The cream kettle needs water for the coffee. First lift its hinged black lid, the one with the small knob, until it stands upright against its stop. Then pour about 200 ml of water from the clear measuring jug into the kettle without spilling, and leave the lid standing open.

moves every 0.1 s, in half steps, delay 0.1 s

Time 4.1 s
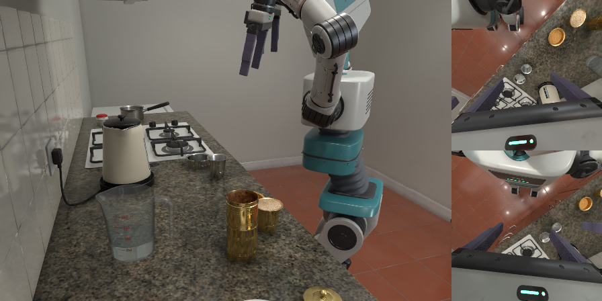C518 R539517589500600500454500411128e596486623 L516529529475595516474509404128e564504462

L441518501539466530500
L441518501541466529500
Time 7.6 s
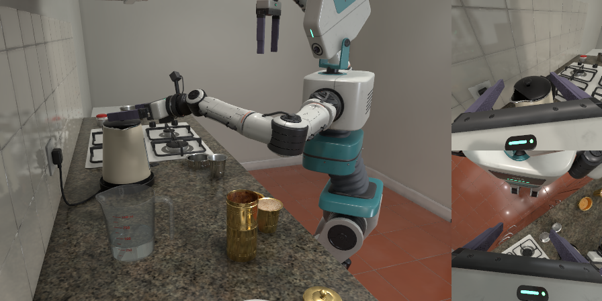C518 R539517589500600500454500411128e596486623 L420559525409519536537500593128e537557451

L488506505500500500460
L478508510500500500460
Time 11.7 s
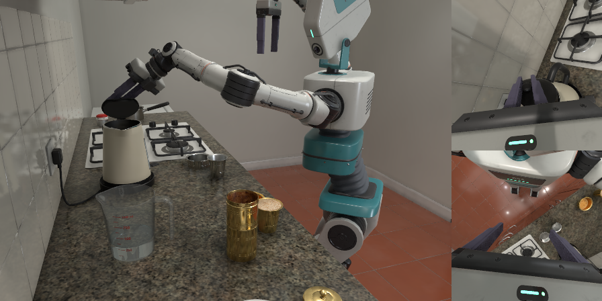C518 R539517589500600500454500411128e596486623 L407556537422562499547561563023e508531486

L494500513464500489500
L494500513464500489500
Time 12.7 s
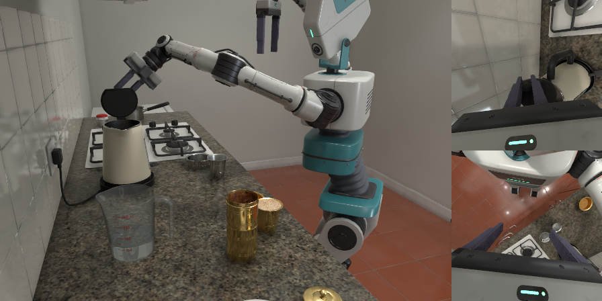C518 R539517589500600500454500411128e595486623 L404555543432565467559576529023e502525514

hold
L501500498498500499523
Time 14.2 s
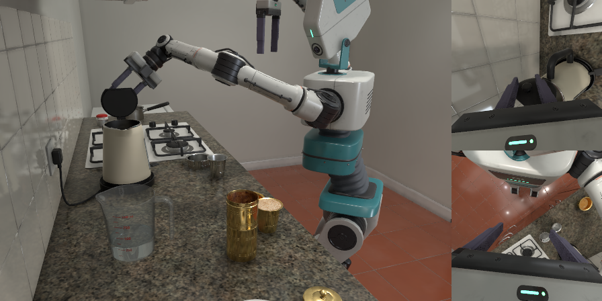C518 R539517589500600500454500411128e595486623 L405554544432565466559576528046e503524515

L529474521
L534468525
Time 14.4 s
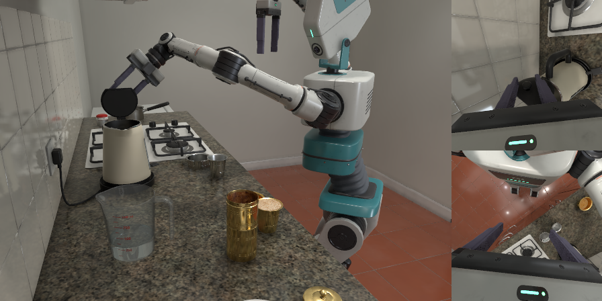C518 R539517589500600500454500411128e595486623 L408551547432565466559576528046e503522515

L540466526
L548468527502498501500
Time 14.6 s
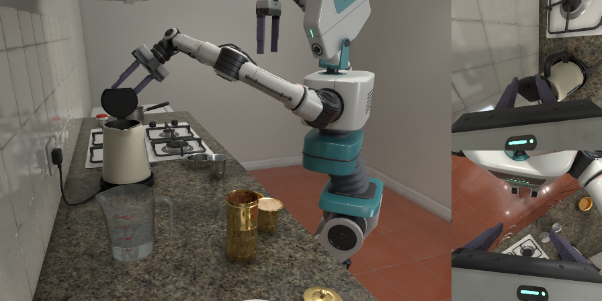C518 R539517589500600500454500411128e595486623 L413548550432565466559576528046e505520515

L553468524503496503500e515472498
L559472518507492504500
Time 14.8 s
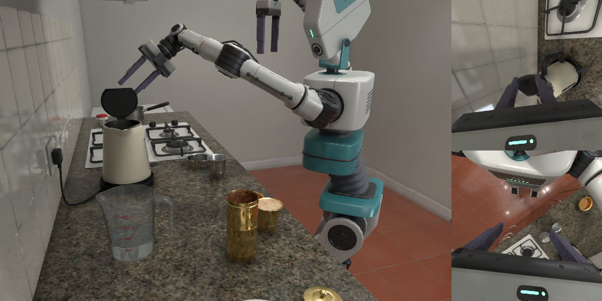C518 R539517589500600500454500411128e595486623 L419544552432565466557576529046e506517515

L565478507515486506540
L564486490522476511540
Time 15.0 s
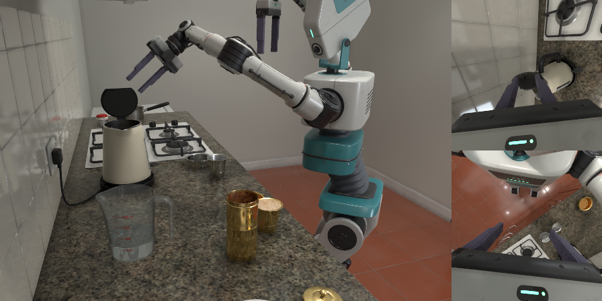C518 R539517589500600500454500411128e595486623 L426541553432564466554576536046e508515513

L562496473529470515540
L554510451534464518540
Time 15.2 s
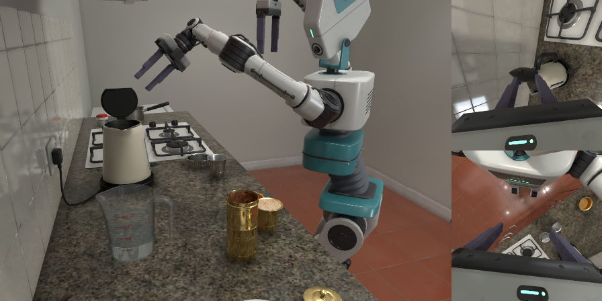C518 R539517589500600500454500411128e595486623 L433541551432564465545575549047e509514508

L545520432536458519540e514504431
L537530417537456517540e520506427
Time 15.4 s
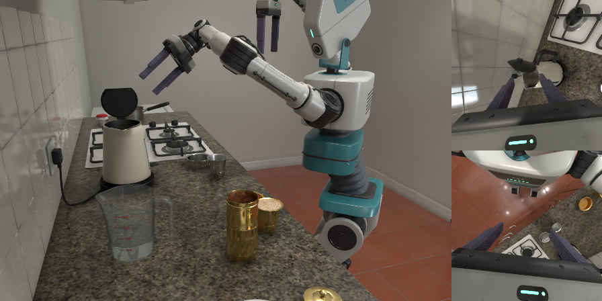C518 R539517589500600500454500411128e595486623 L438543544432564464530570565087e510515500

L532540407537456517540e517520422
L525548401533456516521
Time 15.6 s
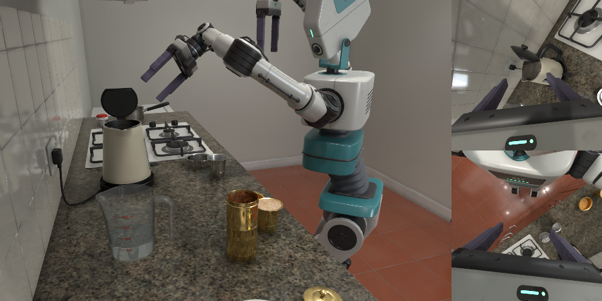C518 R539517589500600500454500411128e595486623 L441547534433564462514561578127e512517491

L520550397531456515500
L515552394528456512500
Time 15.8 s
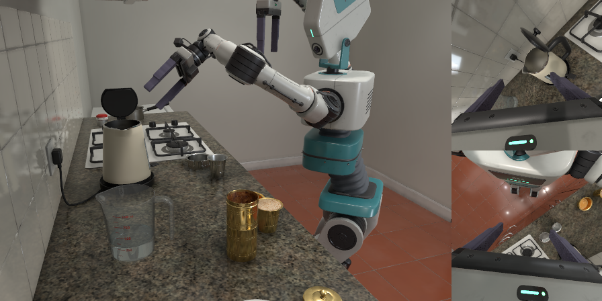C518 R539517589500600500454500411128e596486623 L444552523436565459497552585128e514522482

L511552393526458512500
L508552394523458513500
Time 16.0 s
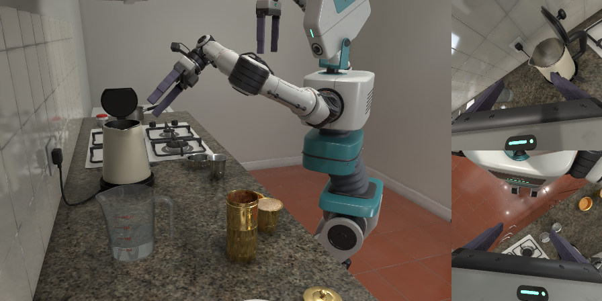C518 R539517589500600500454500411128e596486623 L445558511440566455481543589128e516528474

L508554394521458513500
L508554396517458511500
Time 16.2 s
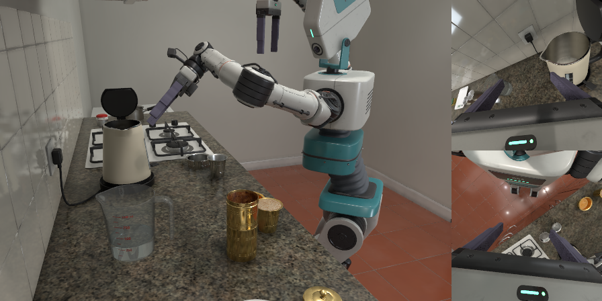C518 R539517589500600500454500411128e596486623 L446564500444567452465534588128e519535468

L506554395517456511500
L504554395515454513500
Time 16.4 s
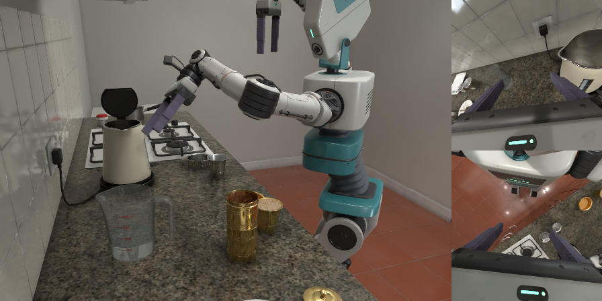C518 R539517589500600500454500411128e596486623 L446570488449568448450526583128e522541463

L505552393513452512500
L503550397512448514500
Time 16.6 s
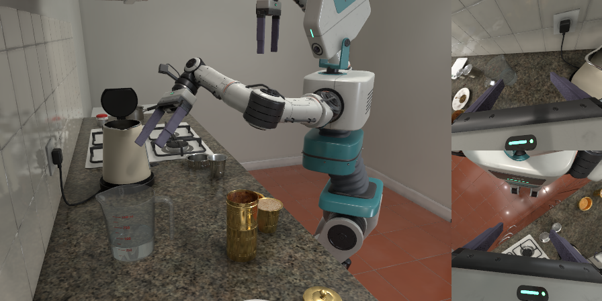C518 R539517589500600500454500411128e596486623 L447576476456569443435519573128e525545459

L504546403510446515500
L507542412506444516500
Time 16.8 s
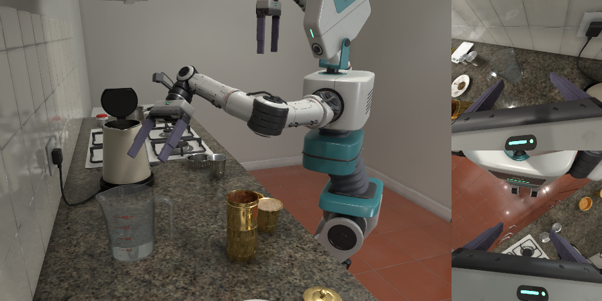C518 R539517589500600500454500411128e596486623 L447581466464569437420512559128e526548458

L508536423504446516500
L507526440502454513500
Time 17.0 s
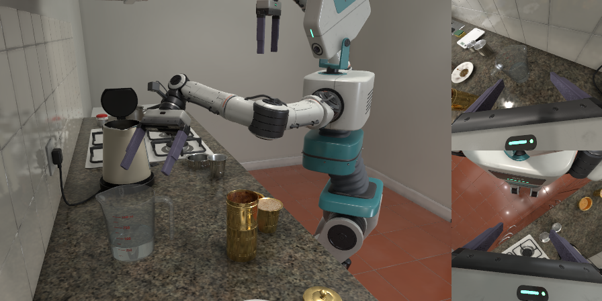C518 R539517589500600500454500411128e596486623 L448585457474568432409506541128e526549458

L507518456499462510500
L504512474498474508500
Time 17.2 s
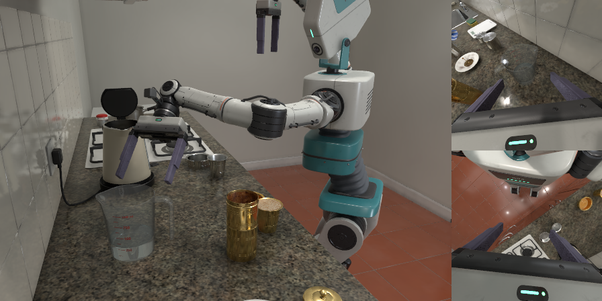C518 R539517589500600500454500411128e596486623 L449587452482568429404502527128e524549459

L502506486499484504500
L502502494
